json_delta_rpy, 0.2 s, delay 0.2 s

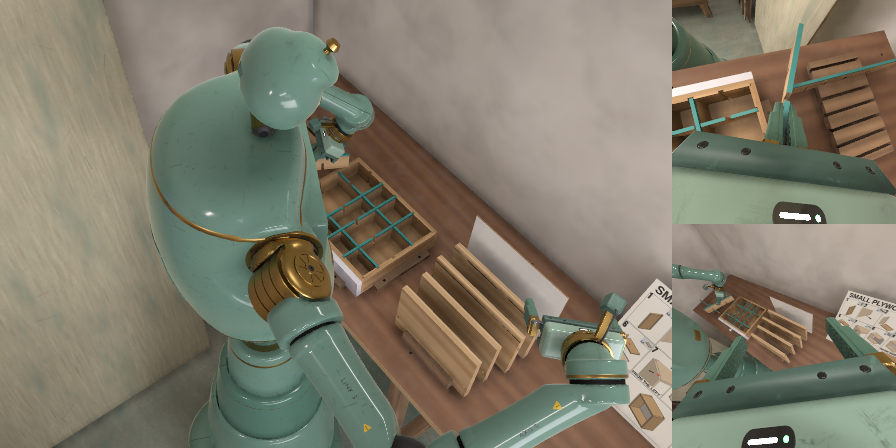R 458 -334 570, 28 79 -55, 94 -34 -1, 110. L 163 438 126, -62 1 -78, 0 100 0, 5. Base. Camera -49 -840 1566, 14 59 -80, 98 -18 4

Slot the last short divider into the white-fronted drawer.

{"left": {"position": {"x": 21.9, "y": -15.3, "z": -4.4}, "rotation": {"roll": -0.4, "pitch": -0.3, "yaw": 8.1}, "grip": 0.00}}
